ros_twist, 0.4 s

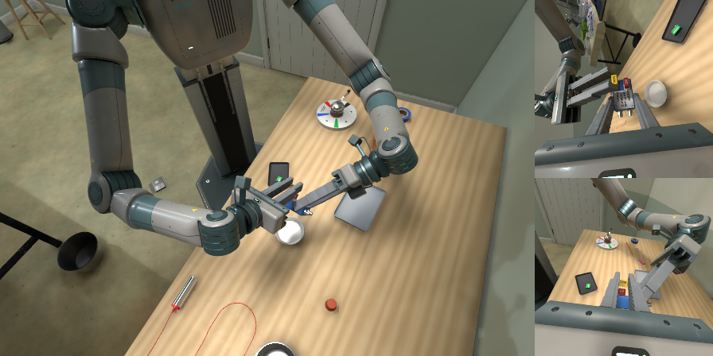R 566 11 192, -34 81 -48, 90 42 8, 19. L 611 8 154, -19 -85 -49, -16 52 -84, 44. Camera 892 -165 819, -51 17 -84, 45 89 -9

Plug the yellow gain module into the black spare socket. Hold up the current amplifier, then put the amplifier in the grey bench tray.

right_twist: {linear: {x: 0.002, y: -0.002, z: -0.001}, angular: {x: 0.00, y: 0.00, z: 0.00}}
right_gripper: {position: 0.000}
left_twist: {linear: {x: 0.000, y: 0.001, z: 0.002}, angular: {x: 0.00, y: 0.00, z: 0.00}}
left_gripper: {position: 0.034}
